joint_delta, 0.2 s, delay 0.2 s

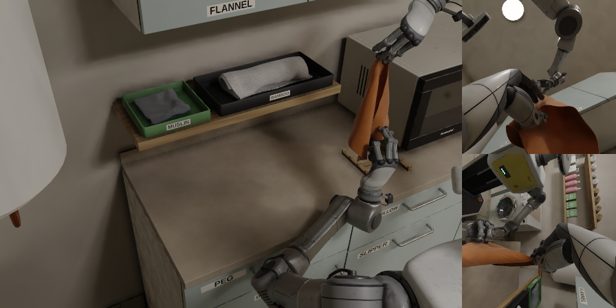R joints 95 41 -23 71 126 -104 -86, 629 -64 482, 34 55 -77, -85 52 -1, 0, tips 18 48 133, 27 54 136, 7 53 137, -12 51 132. L joints 43 14 -49 82 -131 -67 117, 598 -76 265, 78 -7 62, 62 15 -77, 27, tips 15 -30 133, 25 -73 135, 7 -74 135, -11 -43 70. Torso joints 663. Base. Camera -330 543 996, 78 -18 -61, -23 -97 -1

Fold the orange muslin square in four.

R500500500500500499499501t505536480i491475488m497486491r500500500 L501502501500501500501496t500498501i500504500m500505501r500500502 B500500500
